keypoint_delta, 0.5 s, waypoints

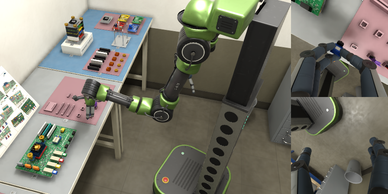R 336 1319 1461, 12 95 -29, -45 31 84, 126, tips 0 -75 146, 12 74 147, -12 74 147. L -274 1070 966, -13 99 -10, -18 7 98, 1, tips 0 8 143, 12 -17 147, -12 -3 142. Base. Camera 2000, 1 70 72, 100 -2 0

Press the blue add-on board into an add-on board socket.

R500500500500500500500500500i500500500m500500500 L580553407348413529345423539t500474484i500538478m500510495 B500500500
